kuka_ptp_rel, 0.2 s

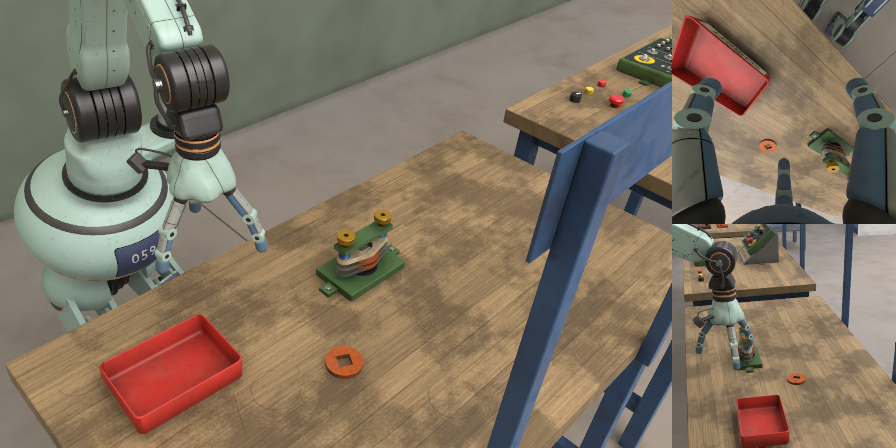R joints 18 1 106 4 63 -110, 377 -119 171, 0 0 -100, 0 100 0, 142, tips 0 -82 147, 71 41 147, -71 41 147. Torso joints 190. Base. Camera 976 -609 791, -47 63 -61, 78 62 5

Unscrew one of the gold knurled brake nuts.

PTP_REL {A1 -0.17, A2 -0.10, A3 0.09, A4 -0.09, A5 -0.03, A6 0.20}
SET_base({forward 3.0, left 22.1, turn_left -0.11})
